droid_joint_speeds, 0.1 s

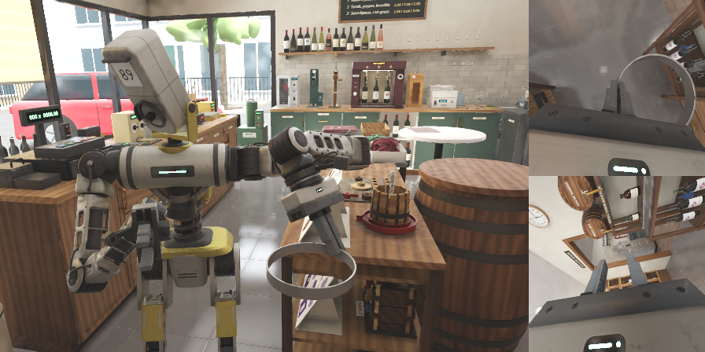R joints 31 3 -50 124 147 72 -49, 488 11 327, 98 18 1, 1 2 -100, 35. L joints 111 60 -93 105 -110 98 79, 503 358 329, 43 36 -83, 64 -77 0, 3. Torso joints 423. Base. Camera 1100 197 645, -96 5 -28, 6 100 -2

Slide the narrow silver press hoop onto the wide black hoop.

[0.00, 0.00, -0.01, 0.02, -0.01, 0.01, -0.01, 0.68, 0.01, 0.01, 0.01, 0.02, 0.00, 0.01, 0.01, 1.00, 0.000, 0.087, -0.004, 0.39]
